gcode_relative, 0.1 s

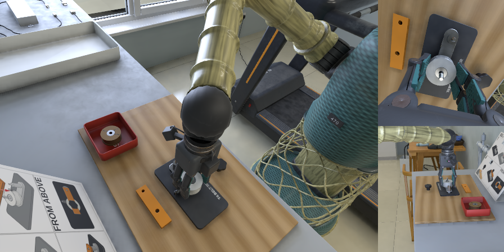R 811 35 906, 0 0 -100, -97 -24 0, 53. Camera 980 260 1397, -36 -58 -73, -90 43 10

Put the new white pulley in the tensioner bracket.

G91 G1 X-0.8 Y-0.2 Z-1.4 A0.0 B0.0 C0.0 S43.5
